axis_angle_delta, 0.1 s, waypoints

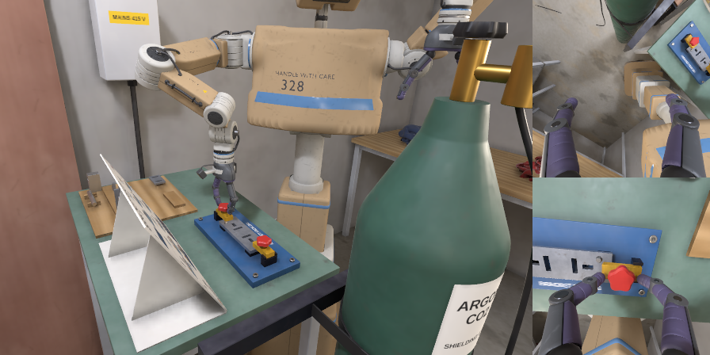R 252 -234 80, 0 0 -100, -67 -75 0, 47, tips 0 -32 146, 0 31 147. L 295 286 454, 0 0 -100, 0 -100 0, 126, tips 0 75 146, 0 -74 147. Base. Camera 1123 41 560, -91 -15 -39, -18 98 4

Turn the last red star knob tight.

right position: 0.0 0.1 0.0; rotation: 0.00 0.00 1.00 29.7; gripper: 4.7; thumb: 0.0 -0.1 0.0; index: 0.0 0.0 0.0
left position: 0.0 0.0 0.0; rotation: 0.26 -0.96 -0.03 0.1
base: 0.0 0.0 0.0
